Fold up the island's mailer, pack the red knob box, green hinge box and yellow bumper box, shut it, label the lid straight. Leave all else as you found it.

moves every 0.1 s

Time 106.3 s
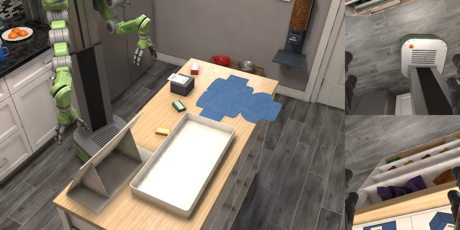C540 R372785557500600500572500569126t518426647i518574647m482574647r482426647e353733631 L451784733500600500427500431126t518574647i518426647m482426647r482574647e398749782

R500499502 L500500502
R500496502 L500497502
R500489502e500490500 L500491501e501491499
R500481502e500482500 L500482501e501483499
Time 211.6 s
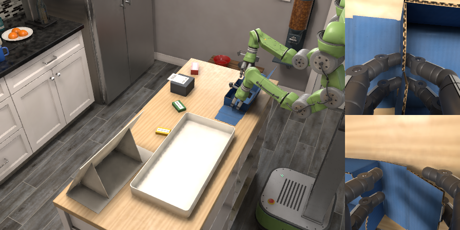C540 R610798704482594471548534581051t519467647i518534647m482536647r482466646e682753676 L587807639480596520547491588000t518505646i518493645m482494645r482506645e656757573

R492478470m500496500 L500511500494499491500
R491482469 L500511499496500494500
R488486470
R487493471m500497500
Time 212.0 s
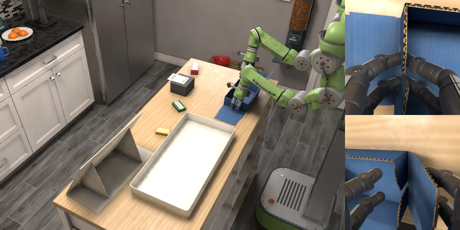C540 R607791691482594471549534581053t519467647i518535647m482535647r482466646e682752671 L587807640486598517547492588000t518505646i518493645m482494645r482506645e651756577

R488497474i500498500
R492500484m500497500
R498499496
R511495515i500498499
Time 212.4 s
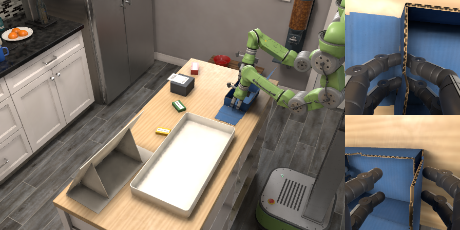C540 R605790686482594471548534581052t519467647i518534647m482534647r482466646e681753669 L587807640486598517547492588000t518505646i518493645m482494645r482506645e651756577

R524490532i500499500
R531490541
R533494542i500501500
R534497541m500500499
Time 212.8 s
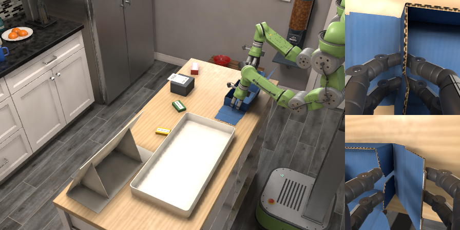C540 R618787702481594471548535580051t519467647i518534647m482532647r482466646e686750673 L587807640486598517547492588000t518505646i518493645m482494645r482506645e651756577

R534498541m500501500
R534498541m500502500
R532499538
R521500524
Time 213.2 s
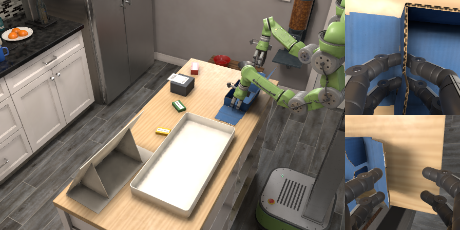C540 R632786719481594470548535580052t519467647i518534647m482534647r482466646e690746678 L587807640486598517547492588000t518505646i518493645m482494645r482506645e651756577

R507500509
hold
hold
hold
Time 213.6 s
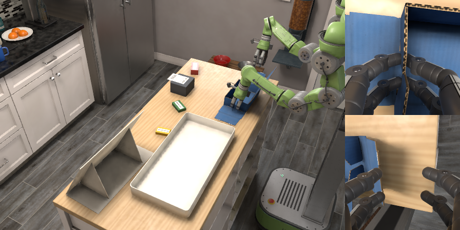C540 R632786719482594471549535580052t519467647i518534647m482534647r482466646e690745679 L587807640486598517547492588000t518505646i518493645m482494645r482506645e651756577

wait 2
Re501480498
R498501500
hold
R499500500
hold
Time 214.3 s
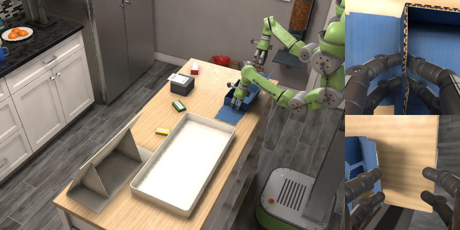C540 R632786720482594471549534580052t519467647i518534647m482534647r482466646e690745679 L587807640486598517547492588000t518505646i518493645m482494645r482506645e651756577

R498509499
R496526499e500509498
R493535493
R488531484
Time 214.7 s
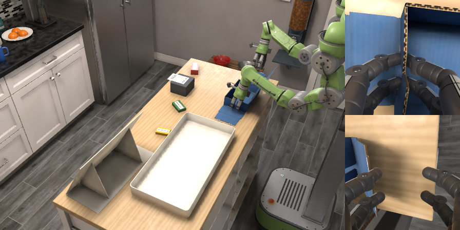C540 R631795718482594470549535580052t519467647i518534647m482534647r482466646e690748678 L587807640485598517547492588000t518505646i518493645m482494645r482506645e651756577

R484513475
R481492467500500500500
R478481461t500498500r500492502
R477479461r500492502
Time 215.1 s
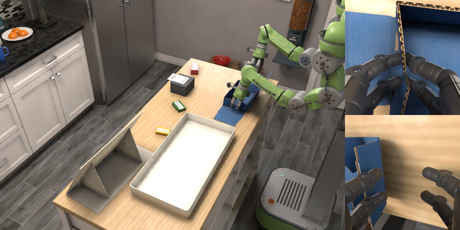C540 R624794707482594470548535580052t519467647i518534647m482534647r482468646e689750673 L587808640485598516547492588000t519505646i518493645m482493645r482506645e651756577

R478482463
R479487466
R481491470
R483496473
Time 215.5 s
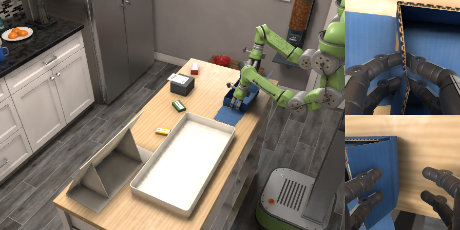C540 R616788693482594471549534581052t519466647i518534647m482534647r482464647e687750669 L587808639485598517547492588000t519505646i518493645m482493645r482506645e651756577

R485503477
R487510479r500499499
R489517482
R491522486
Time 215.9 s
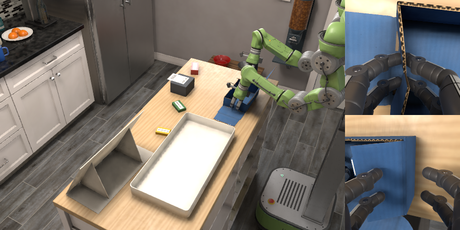C540 R610791684482594471548534581052t519467646i518534647m482534647r482467646e686752667 L587808639485598517547492588000t519505646i518493645m482493645r482506645e651756577

R495526491
R498527496
R501528502r500498501 L502509499
R504528507r500500501 L502507499
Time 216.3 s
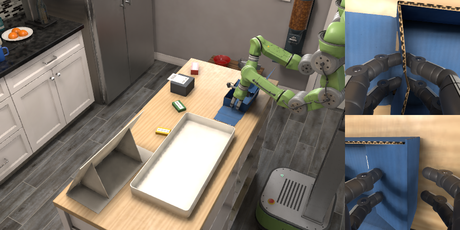C540 R609801682482594470548535580052t519466646i518534647m482534647r482464646e687756666 L587807639485597517547492588000t519505646i518493645m482493645r482506645e651756577

R506523508502500499500i500495500m500495500r500499500 L502505499
R505512505505500497500t499500500 L502503499
R504504501508500495500i500495500m500495500 L502502499
R503500499509500495500i500495500m500495500
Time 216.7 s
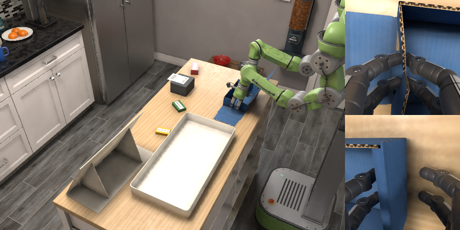C540 R611807684485596476549529582051t518463647i518530647m482530647r482462646e688757665 L587807639486598516547492588000t519505646i518493645m482493645r482506645e651755577

R503500498508500495500t501500500i500495500m500495500
R503499498508500495500i500495500m500495500
R503500498508500495500i500495500m500495500
R503500498508500495500i500495500m500495500
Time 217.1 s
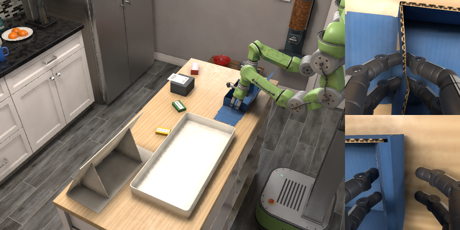C540 R612807684492599487551515585046t519462647i518524647m482524647r482462646e687756663 L587807639486598516547492588000t519505646i518493645m482493645r482506645e651755577

R502500499506500496500t499500500i500495500m500495500
Ri500495500m500495500
Ri500495500m500495500
Ri500495500m500495500
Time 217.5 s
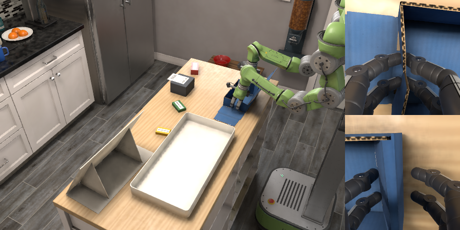C540 R612807684495600492551509585041t518462647i518519647m482518647r482462646e686756662 L587807639486598516547492588000t519505646i518493645m482493645r482506645e651755577

Ri500495500m500495500
Ri500495500m500495500
Ri500495500m500495500
Ri500495500m500495500
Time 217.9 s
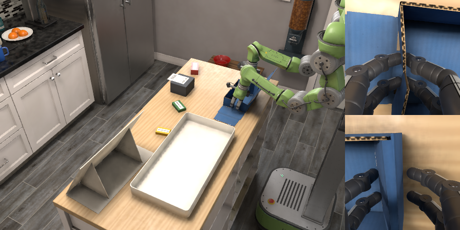C540 R612807684495600492551509585035t518462647i518513647m482513647r482462646e686756662 L587807639486598516547492588000t519505646i518493645m482493645r482506645e651755577

R502501501i500495500m500495500
R503501502i500495500m500495500
R504501503i500495500m500495500
R504500504t500501500i500499499m500498499r500502500
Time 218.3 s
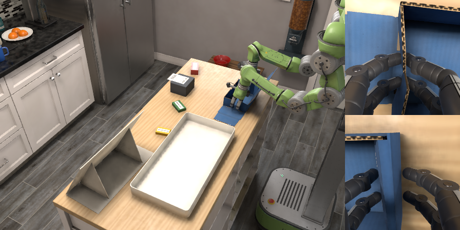C540 R613807684495600492551509585030t518462647i518507647m482507647r482462646e687756662 L587807639486598516547492588000t519505646i518493645m482493645r482506645e651755577

R503502503t500511498i500487493m500487493r500516498
R501505502t500521495i500476485m500476485r500530493
R501507501t500527492i500471480m500471480r500537488
R500508499t500518494i500478485m500478484r500528490
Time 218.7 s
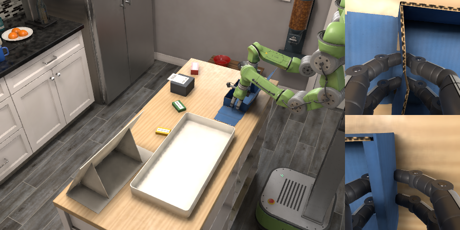C540 R613809686496600492551509585004t518475644i518495640m482495640r482476644e687756662 L587807639486598516547492588000t519505646i518493645m482493645r482506645e651755577

R500508498t500518494i500476486m500476485r500528489
R500511498t500518495i500477487m500476486r500528490
R501513499
Rt500519494i500477485r500529489
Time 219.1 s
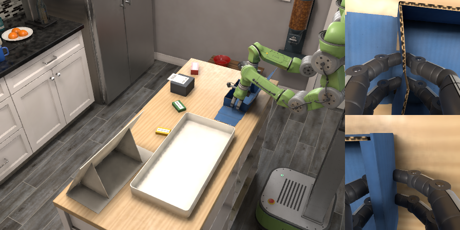C540 R613809686494599492551510585003t518475644i518494641m482494641r482475644e687757663 L587807639486598516547492588000t519505646i518493645m482493645r482506645e651755577

R500513498
R500513498501500498500
hold
R500511498 Lt500487494i500518492m500517492r500483492
R500509499 L500502500t499500500i500501500m500501500r500499500
R500507499 Lt500501500i500499500m500499500r500501500
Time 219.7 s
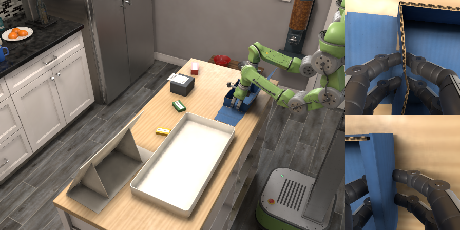C540 R613809686494599492551510585003t518475645i518494641m482494641r482475644e687757663 L587807639486598516547492588000t519507647i518493646m482492646r482507646e651755577

L499502499t500501500i500499500m500499500r500501500
Lt500501499i500498499m500499499r500501499
L499501499t500502499i500498499m500498499r500502499
L498500499t500510499i500490500m500491500r500509500
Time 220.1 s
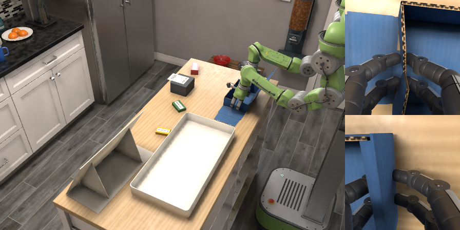C540 R613809686494599492551510585003t518475645i518494641m482494641r482475644e687757662 L587807639487598516547492588003t518509646i518490645m482490645r482509646e651755577

Lt500515500i500485501m500482501r500516501
L498490499500501498500t500518500i500481501m500481501r500519501
L497474498499504494500t500517501i500482501m500482501r500518501
L496462498499506490500t500511500i500489500m500490500
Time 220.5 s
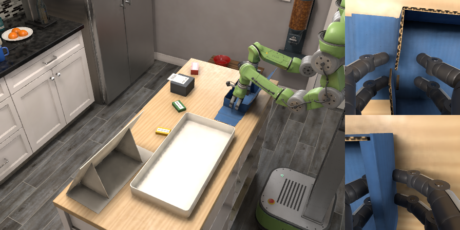C540 R613809686494600492551510585003t518475645i518494641m482494641r482475644e687757662 L586802638490598516549491587040t518528647i518472646m482471646r482527647e649753578

L496458498499506489500i500494500m500495500
R500508500 L487464492500505489500
L471476481503503489500
R501508501 L459487474506501490500
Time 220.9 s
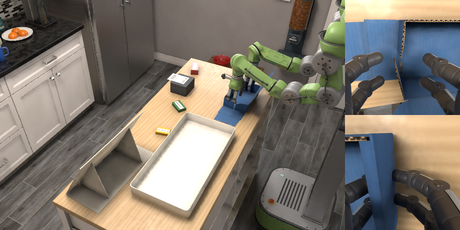C540 R613809686494599492551510585003t518475645i518493641m482493641r482475645e687757663 L581788634506598517553482583051t518534646i518466646m482466646r482533647e639745582

R501508502 L454494472507500491500
R502508503 L453500473507500493500
L453505474506500495500
R502508503 L464507481504500497500
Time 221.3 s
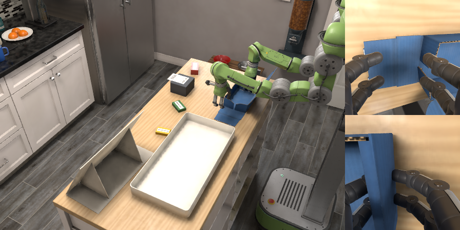C540 R613809686494599492551510585003t518474645i518493641m482493641r482474645e687757663 L562787623517595527550468580052t518534646i518466646m482466646r482533647e623739581

L482504492502500499500
hold
hold
hold
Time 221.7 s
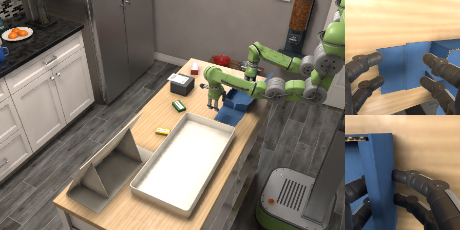C540 R613809686494599491551510585003t518474645i518493641m482493641r482474645e687757663 L557788620519594529550465580052t518534646i518466646m482466646r482533647e619738580

hold
hold
L501501503
hold
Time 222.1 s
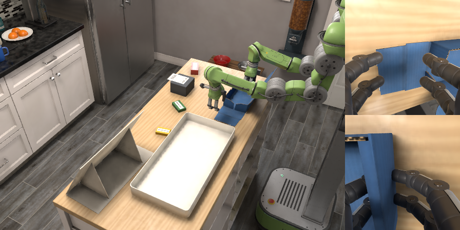C540 R613809686494599491551510585003t518474645i518493641m482493641r482474645e687757663 L557789621518594529550466580052t518534646i518466646m482466646r482533647e619739580

hold
hold
R500507499 L500509501
R498507495 L499518500
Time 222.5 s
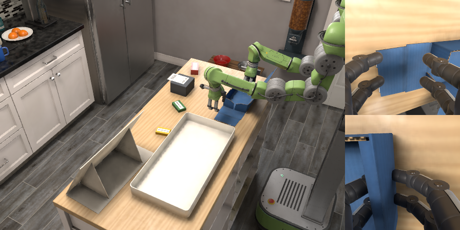C540 R613809686494600492551510585003t518474645i518493641m482493641r482474645e687757663 L557791621518594529550466580052t518534646i518466646m482466646r482533647e619739580

R495507492 L499522499500499500500
R495507490501500499500 L498521499
R499503491503500503500 L498522498
R503500493505500506500 L499522497
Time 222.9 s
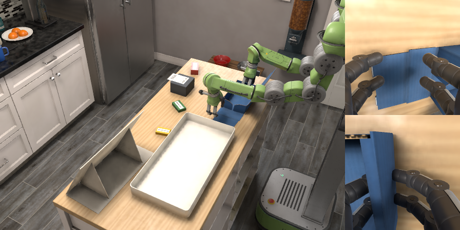C540 R611809684491599494551510586003t518474645i518493641m482493641r482474645e688757662 L556801621518594529549466580052t518534646i518466646m482466646r482533647e619743580

R505496495507500509500 L500522497
R505493496507500510500i500477483 L501519497
R505492497507500510500 L501511499
R504491497506500510500i500476481 L503505501m500498501
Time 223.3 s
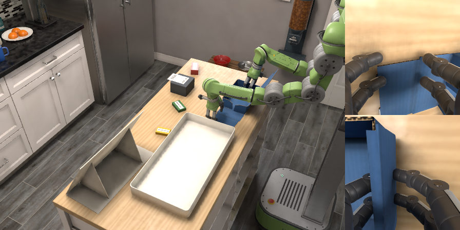C540 R613806682480598502550509586003t518475646i518494643m482493641r482474645e696760658 L556806620518594529549466580052t518534646i518466646m482469645r482533647e619745580

R502493498504500507500 L507503509
R500498500i500475480 L512502516m500496502
R498503502499500499500 L515495519m500496502
R497507503497500495500 L516487517
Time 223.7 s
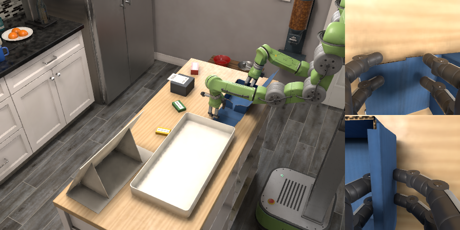C540 R613806683479598502549509587003t518475646i518494643m482493641r482474645e698760657 L560805626518594529549466580052t518534646i518466646m482465647r482533647e621746581

R497508503496501492500 L518481517
R498509502495500491500 L521478518
R499509502495500491500 L523477519m500501499
R500511502495500492500 L523478520m500502499
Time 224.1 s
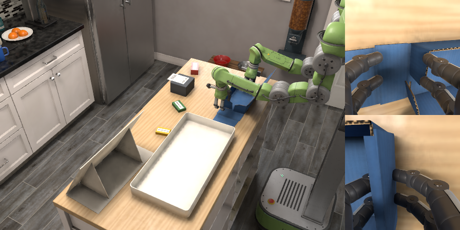C540 R612809683491599494550509586003t518475645i518493641m482493642r482474645e690758661 L568796633517594529549466580052t518534646i518466646m482465647r482533647e627745583

R500511502497501494500 L522482522
Ri500478484m500477483 L521486524
L519492525
L516498522
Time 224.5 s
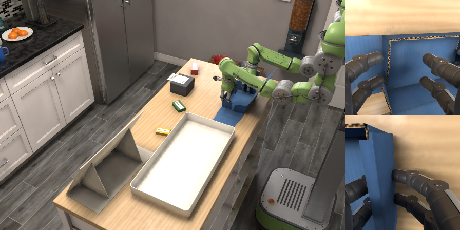C540 R612809683493599492551510585003t518474645i518492641m482493641r482474645e687757662 L577791643517594529549466580052t518534646i518466646m482466647r482533647e631745585

L509501514
L502500502
L490494482
L482490464
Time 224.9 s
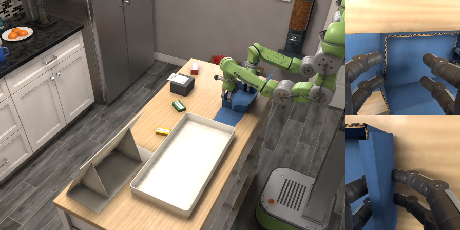C540 R612809683493599492551511585003t518474645i518492641m482493641r482474645e687757662 L577789640518594530549466580052t518534646i518466646m482466647r482533647e631745585

L478491455
L479495452
L479497451
L479498451
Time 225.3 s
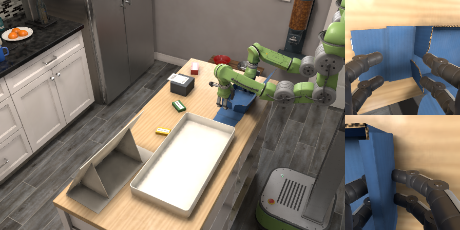C540 R612809683493599492551510585003t518474645i518492641m482493641r482474645e687757662 L568787620518594530549465580052t518534646i518466646m482466647r482533647e629742579

L479499452
L480499455
L487499471
hold
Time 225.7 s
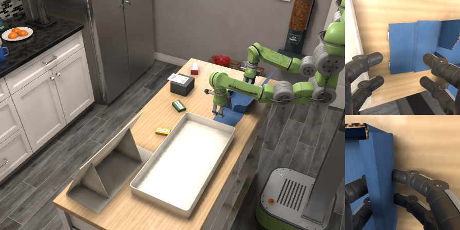C540 R611809683493599492551510585003t518474645i518492641m482493641r482474645e687757662 L562786604518594530549465580052t518534646i518466646m482466647r482533647e625739573

hold
hold
hold
L499501501
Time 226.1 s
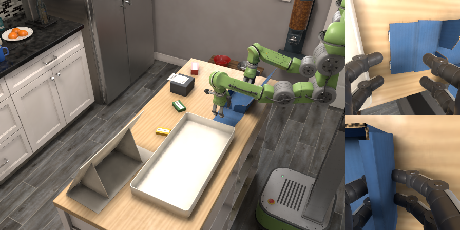C540 R611809683493599492551510585003t518474645i518492641m482493641r482474645e687757662 L562786604518594530549466580052t518534646i518466646m482466647r482533647e625738573

L498501500
hold
hold
hold
R500506500 L495506513
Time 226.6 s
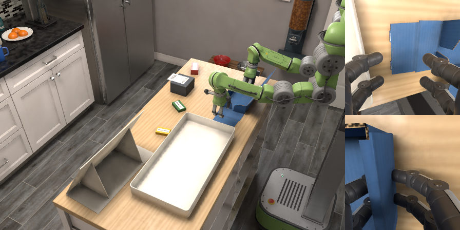C540 R611809683493599492551510585003t518474645i518492641m482493641r482474645e687757662 L562786604518594529549466580052t518534646i518466646m482466647r482533647e625738573

R500502500501500498500 L491513525
R502499501503500501500 L489516531
R506496503505500505500 L490515530500501500500
R510494504506500508500 L494515524
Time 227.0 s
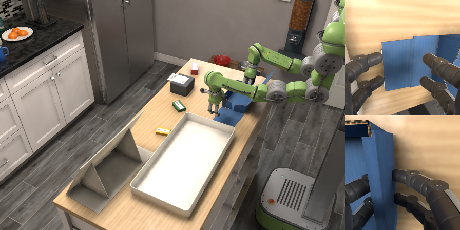C540 R612808684490599495551509586003t518474645i518493641m482493642r482474645e690758661 L557792615519594529549465580052t518534646i518466646m482466647r482533647e620740578

R511491504506500509500 L497517518
R511491504506500510500 L500520510
R509492504506500509500 L501522504
R505496503504500505500i500477483 L501525501
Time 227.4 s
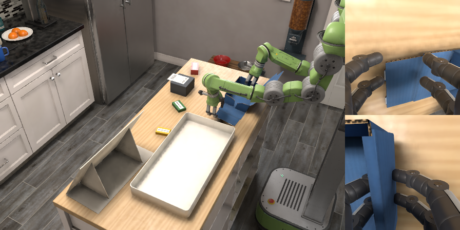C540 R615805686477597504550509586003t518474645i518493641m482493642r482474645e700760657 L556801620519594529550465580052t518534646i518466646m482466647r482533647e618743580

R502499501502500502500 L501524501
L504516506500500501500
L509505513
L512500516
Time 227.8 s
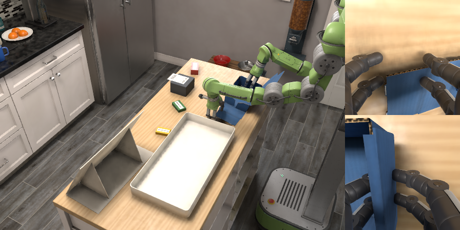C540 R615805687475597505550508586003t518474645i518493642m482493642r482474645e702760656 L557807623519594529550466579052t518534646i518466646m482466646r482533647e619746581

R501500500500500500500 L513498516r500501500
R500504501498500496500i500476482 L512491514
R498508502496500493500 L513484512r500503500
R496509502494500491500 L516479514m500504500
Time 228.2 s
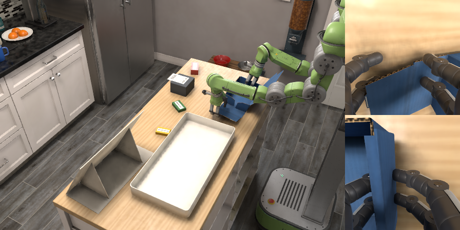C540 R615806687480598502550508586003t518475645i518493642m482493642r482474645e698760658 L562804629518594529550466580052t518534646i518466646m482463646r482534647e623746583

R496510501494500491500 L520478516
R497510502494500490500 L522477519m500505500
R498510502495500491500 L523478520
R500509501497500494500 L523481522m500504500
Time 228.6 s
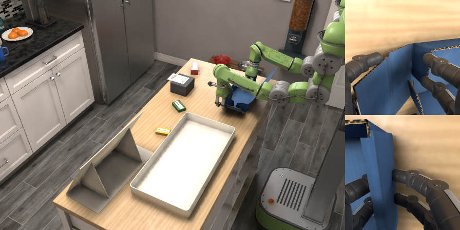C540 R614809688493600493551509586003t518474645i518492641m482493642r482475645e689757662 L570795636518594529550466580052t518534646i518465646m482464647r482535647e628746584

R501509500i500479484 L522486524m500505500r500499500
L521493524
L518497521i500502500e508499505
Re498503500 L511500513
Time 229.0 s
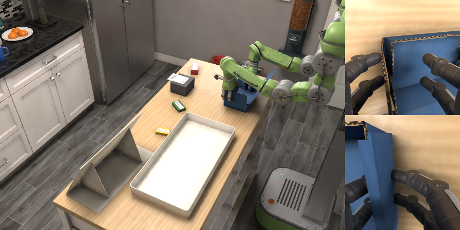C540 R614809688493599492550510586003t518474645i518492641m482493642r482475645e688756663 L579791645518594529550466580053t518534646i518465646m482467647r482534647e632745587

L502499502i500502500m500502500
L491495482m500501500
L481490464
L478490454
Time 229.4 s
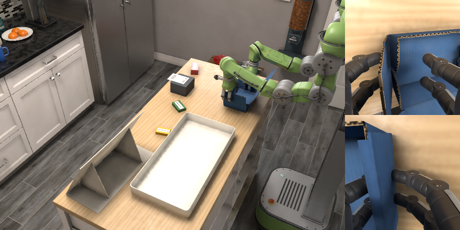C540 R614809688493599492550510586003t518474645i518492641m482493642r482475645e688757663 L577789639518594529550466579052t518534646i518466646m482468647r482534647e631745584

L478494452m500499500
L478497451i500500501
L478498451i500499500m500498500
L478498451
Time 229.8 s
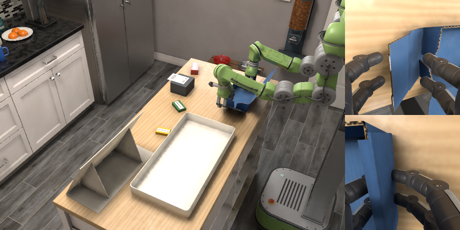C540 R614809688493599492550510586003t518474645i518492641m482493642r482475645e688757663 L568787619518594530550465579052t518534646i518466647m482467647r482534647e628741578

L479498455
L486499470
hold
Li500501500
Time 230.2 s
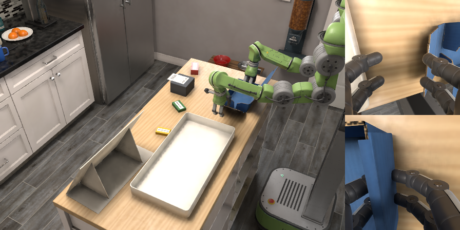C540 R614809688493599492550510586003t518474645i518492641m482493642r482475645e688757663 L562786606518594529550465579052t518534646i518465647m482466647r482534647e625739574

hold
L501502501
L504515499500498500500
L508529499500496500500
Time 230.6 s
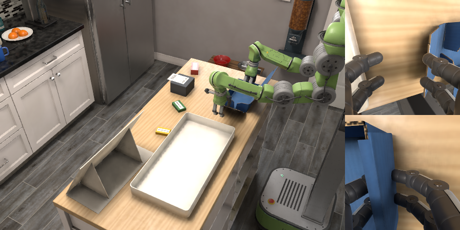C540 R614809688493599492550510586003t518474645i518492641m482493642r482475645e688757663 L563788606518594529550466580052t518534646i518466647m482466647r482534647e626740574

L513528511
L517515525
L520495535
L525486541r500507501
